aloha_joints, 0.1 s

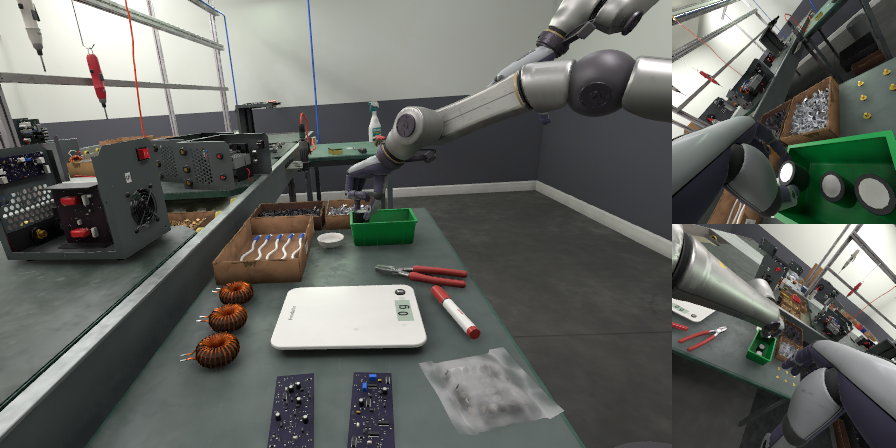R joints -34 28 109 -59 28 59, 532 0 265, 0 0 -100, 95 31 0, 106, tips 16 -12 136, 28 115 137, 5 116 138, -18 116 134. L joints -5 73 41 -32 23 -3, 822 187 75, 21 14 -97, -92 35 -15, 8, tips 16 -30 137, 25 -76 138, 6 -34 91, -11 -29 81. Camera 394 938 339, 53 -79 -32, -84 -54 -6
[-0.090, 1.276, 0.720, -0.557, 0.397, -0.047, 0.08, 0.016, -0.030, 0.137, 0.025, -0.076, 0.138, 0.006, -0.034, 0.091, -0.011, -0.029, 0.081, -0.585, 0.495, 1.905, -1.029, 0.482, 1.030, 1.00, 0.016, -0.012, 0.136, 0.028, 0.115, 0.137, 0.005, 0.116, 0.138, -0.018, 0.116, 0.134]

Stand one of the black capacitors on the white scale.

[-0.098, 1.211, 0.745, -0.520, 0.436, -0.083, 0.00, 0.017, -0.039, 0.135, 0.024, -0.067, 0.136, 0.005, -0.032, 0.086, -0.011, -0.028, 0.076, -0.585, 0.495, 1.905, -1.030, 0.482, 1.031, 1.00, 0.016, -0.012, 0.136, 0.028, 0.115, 0.137, 0.006, 0.116, 0.138, -0.018, 0.116, 0.134]
